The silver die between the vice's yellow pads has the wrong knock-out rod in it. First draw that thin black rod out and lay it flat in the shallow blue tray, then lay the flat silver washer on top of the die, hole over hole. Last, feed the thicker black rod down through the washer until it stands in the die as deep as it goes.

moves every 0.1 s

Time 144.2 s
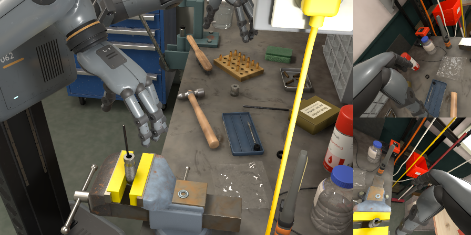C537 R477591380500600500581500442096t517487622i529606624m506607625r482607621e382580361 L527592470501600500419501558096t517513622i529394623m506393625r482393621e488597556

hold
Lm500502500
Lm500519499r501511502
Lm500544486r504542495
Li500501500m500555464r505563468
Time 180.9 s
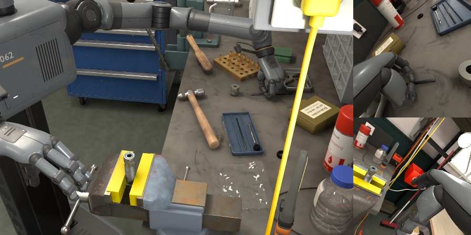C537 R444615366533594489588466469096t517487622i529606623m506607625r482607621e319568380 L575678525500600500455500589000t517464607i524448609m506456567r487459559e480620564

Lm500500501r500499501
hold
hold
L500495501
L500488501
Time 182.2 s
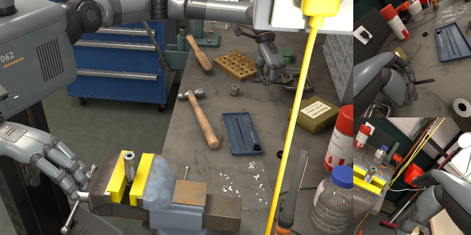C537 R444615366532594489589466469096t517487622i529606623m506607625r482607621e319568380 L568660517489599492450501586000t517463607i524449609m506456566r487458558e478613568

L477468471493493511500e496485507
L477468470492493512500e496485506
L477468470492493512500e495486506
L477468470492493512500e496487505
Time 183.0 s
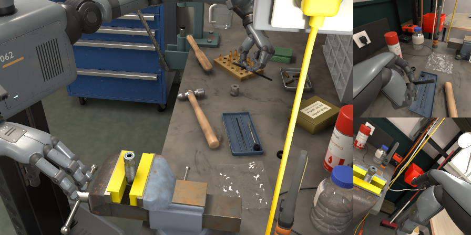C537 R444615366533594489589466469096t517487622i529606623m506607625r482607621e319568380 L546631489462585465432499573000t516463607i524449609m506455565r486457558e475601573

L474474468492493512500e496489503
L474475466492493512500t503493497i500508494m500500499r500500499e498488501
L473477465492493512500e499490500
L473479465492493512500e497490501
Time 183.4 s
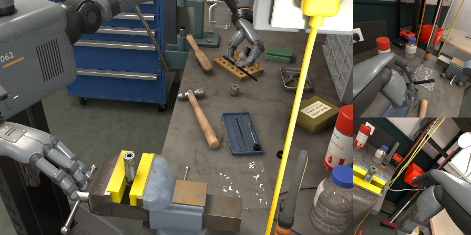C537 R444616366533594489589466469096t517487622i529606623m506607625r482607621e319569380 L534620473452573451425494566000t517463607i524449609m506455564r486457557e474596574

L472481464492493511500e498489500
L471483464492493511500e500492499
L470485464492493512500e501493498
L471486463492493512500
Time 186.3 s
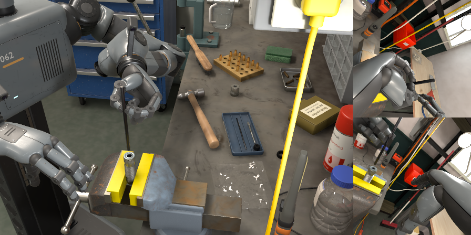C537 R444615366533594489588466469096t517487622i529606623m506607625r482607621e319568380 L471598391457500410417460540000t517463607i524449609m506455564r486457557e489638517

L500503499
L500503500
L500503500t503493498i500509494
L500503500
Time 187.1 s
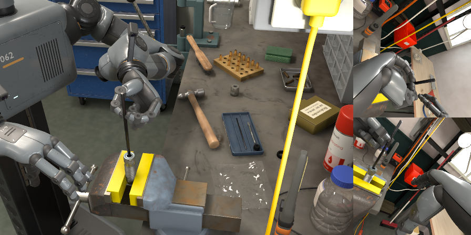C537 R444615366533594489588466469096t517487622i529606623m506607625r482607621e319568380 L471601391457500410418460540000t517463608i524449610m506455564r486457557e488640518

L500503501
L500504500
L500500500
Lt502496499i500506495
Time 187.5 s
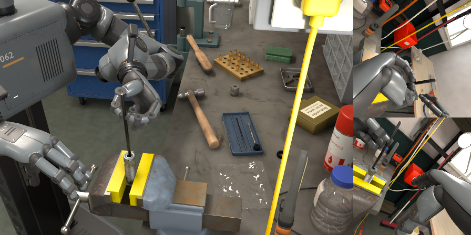C537 R444615366533594489588466469096t517487622i529606623m506607625r482607621e319568380 L471601391457500410417460540000t518463608i524449610m506455564r486457557e488640518

Lt501497499i499505496m500501502r500501502
Lm500501503r500501503
hold
Lm500500503r500500502
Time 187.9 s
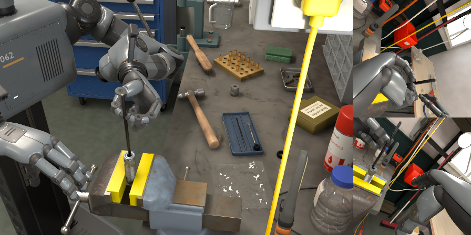C537 R444615366533594489588466469096t517487622i529606623m506607625r482607621e319568380 L471601391457500410417460540000t517463608i524449610m506456566r487458559e488640518

hold
L500498500
L500497499
L499497499499500500500
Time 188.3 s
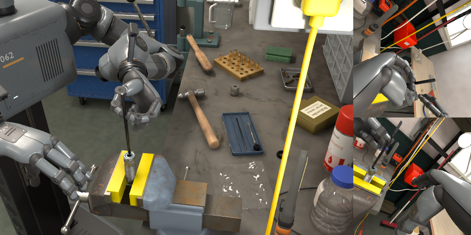C537 R444615366533594489588466469096t517487622i529606623m506607625r482607621e319568380 L471600391457500410417460540000t517463608i524449610m506456568r487458560e488640517

L499498500498500500500
L500499500498500500500
hold
hold
hold
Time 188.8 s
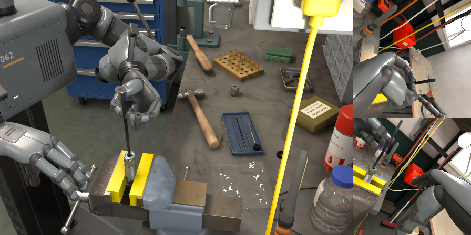C537 R444615366533594489588466469096t517487622i529606623m506607625r482607621e319568380 L471600391457498410417461541000t517463608i524449610m506456568r487458560e487641517

L499500499
L499501499
L499503499
L500503500
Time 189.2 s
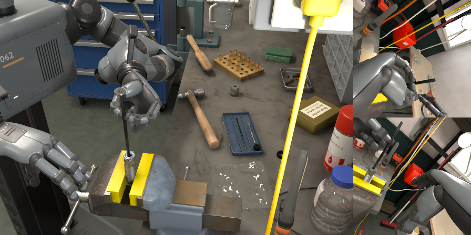C537 R444615366533594489588466469096t517487622i529606623m506607625r482607621e319568380 L470601390457498410417461541000t517463608i524449610m506456568r487458560e487641517

L500503500
L500503500
L500504500
L500505500
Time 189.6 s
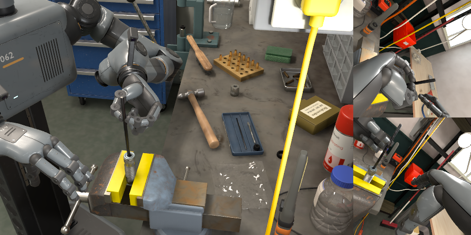C537 R444615366533594489588466469096t517487622i529606623m506607625r482607621e319568380 L471602390457498410417461541000t517463608i524449610m506456568r487458560e486642517

L500506500
L500506501
L499505501
L499505500
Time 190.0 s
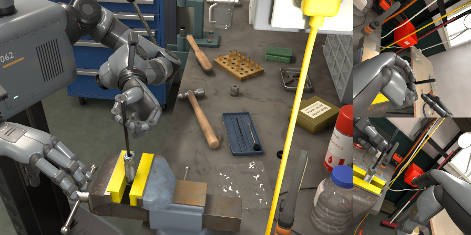C537 R444615366533594489588466469096t517487622i529606623m506607625r482607621e319568380 L470605390457498410417461541000t517463608i524449610m506456568r487458560e485644518

L500505500
L500506500
L500506500
L500505500
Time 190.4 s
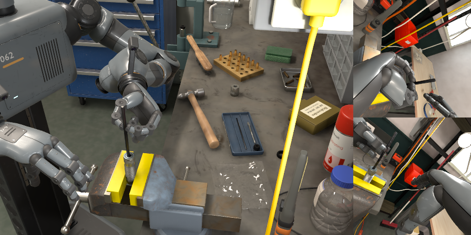C537 R444615366533594489588466469096t517487622i529606623m506607625r482607621e319568380 L470608390457498410417461541000t517463608i524449610m506456568r487458560e484645519

L500505500
L500505500
L500505500
L500505501
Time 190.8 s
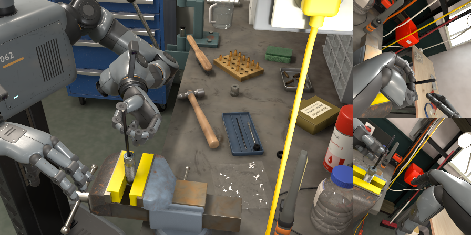C537 R444615366533594489588466469096t517487622i529606623m506607625r482607621e319568380 L470610390457498410417461541000t517463608i524449610m506456568r487458560e483647520

L500505501e500500503
L500504500
L500503500
L500502500
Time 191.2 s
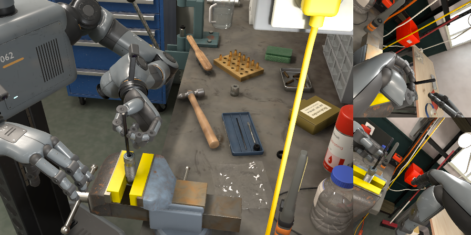C537 R444615366533594489588466469096t517487622i529606623m506607625r482607621e319569380 L470612390457498410417461541000t517463608i524449610m506456568r487458560e483647521

L500501500
L500501500
L500502500
hold
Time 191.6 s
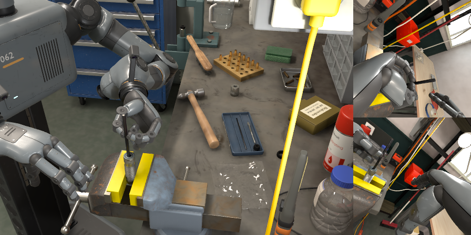C537 R444615366533594489588466469096t517487622i529606623m506607625r482607621e319569380 L470612390457498410417461541000t517463608i524449610m506456568r487458560e483647521

L500501500
L500501501
L500503501
L500504500
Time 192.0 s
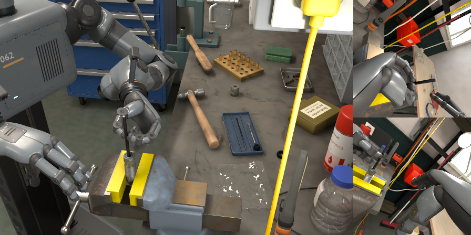C537 R444615366533594489588466469096t517487622i529606623m506607625r482607621e319569380 L470613390457498410418461541000t517463608i524449610m506456568r487458560e482648521

L500505500
L500505500
L500506500
L500506500
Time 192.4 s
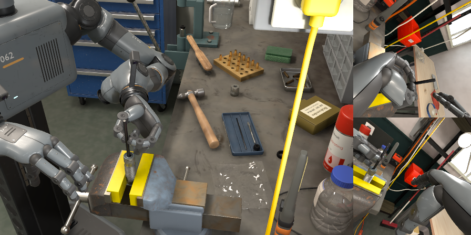C537 R444615366533594489588466469096t517487622i529606623m506607625r482607621e319569380 L471616390457498410417461541000t517463608i524449610m506456568r487458560e481649522

L500505500
L499505500
L499505500
L500505501
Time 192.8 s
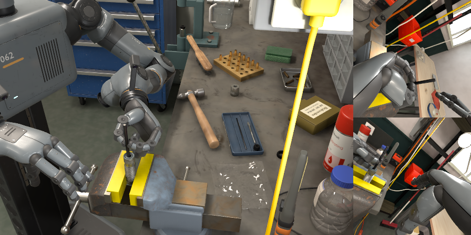C537 R444615366533594489588466469096t517487622i529606623m506607625r482607621e319569380 L470618390457498410417461541000t517463608i524449610m506456568r487458560e480651523

L500504501
L500503500
L500503500
hold
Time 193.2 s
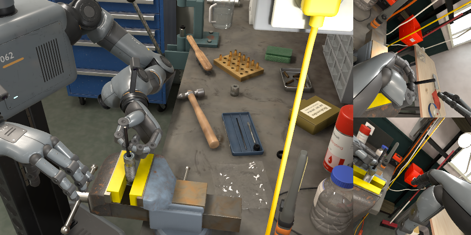C537 R444615366533594489588466469096t517487622i529606623m506607625r482607621e319569380 L470619390457498410417461541000t517463608i524449610m506456568r487458560e479651523

L500502500
hold
L500502500
L500500500
hold
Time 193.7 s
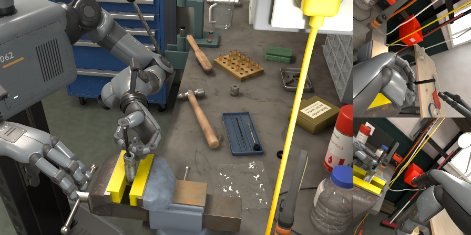C537 R444615366533594489588466469096t517487622i529606623m506607625r482607621e319569380 L470620390457498410417461541000t518463608i524449610m506456568r487458560e479652523

hold
hold
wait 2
Lt501498500i500503498
Lt500499500i500501500
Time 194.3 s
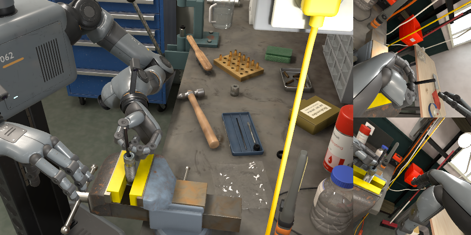C537 R444615366533594489588466469096t517487622i529606623m506607625r482607621e319569380 L470620390457498410417461541000t518464608i524448610m506456568r487458560e479652523

Lt500501500i500499500
Lt500502500i500498500
Lt500503500i500497500
Lt500503500i500497500
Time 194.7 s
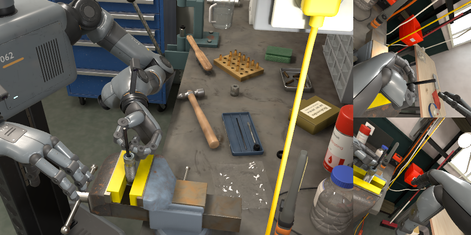C537 R444615366533594489588466469096t517487622i529606623m506607625r482607621e319569380 L470620390457498410417461541000t517466608i525446610m506456568r487458560e479652523

Lt500507500i501491499m500500503r500501502
Lt500504499m500500504r500501504
Lt500501499m500500505r500501505
Lt500499500
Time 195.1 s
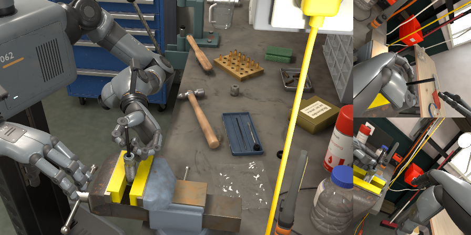C537 R444615366533594489588466469096t517487622i529606623m506607625r482607621e319569380 L470620390457498410417461541006t517470607i525438609m506456573r487460565e479652523

L502500504t500504500i501495500m500500502r500500502
L505500512t500510501i501490500m500500501r500500501
L510497521t500510500i501489500m500500501r500500501
L514493529t500508500
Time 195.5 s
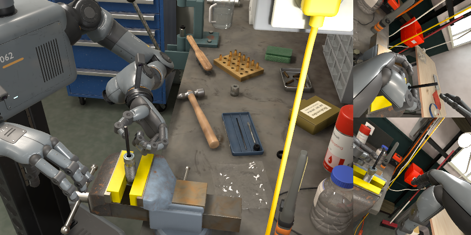C537 R444616366533594489588466469096t517487622i529606623m506607625r482607621e319569380 L474619397457498410418461541021t517479608i526427609m506456575r487460566e479651529

L515490531i500497500e506484535
L514487529e506480533
L511487524e504481528
L508490517e502486520
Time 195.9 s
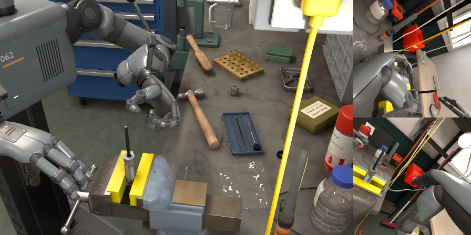C537 R444615366533594489588466469096t517487622i529606623m506607625r482607621e319568380 L479614409457498410418461541024t517482608i526426609m506456575r487460566e481643543

L505493511e501491512
Le501496506
hold
hold
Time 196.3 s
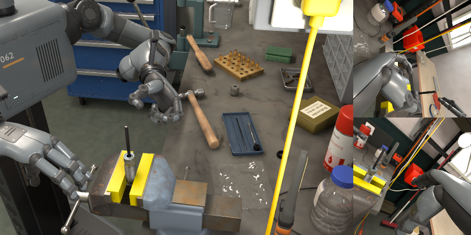C537 R444615366533594489588466469096t517487622i529606623m506607625r482607621e319569380 L480613411457498410418461541024t517482608i526426609m506456575r487460566e481641546

hold
hold
hold
hold
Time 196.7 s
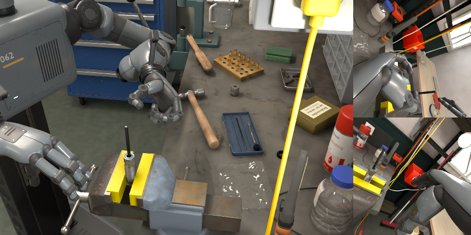C537 R444615366533594489588466469096t517487622i529606623m506607625r482607621e319569380 L480613410457498410418461541024t517482608i526426609m506456575r487460566e481641546

hold
hold
hold
hold
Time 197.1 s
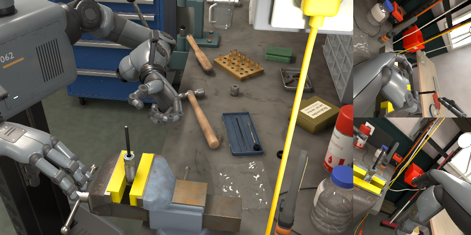C537 R444615366533594489588466469096t517487622i529606623m506607625r482607621e319569380 L480613410457498410418461541024t517482608i526426609m506456575r487460566e481641546

done
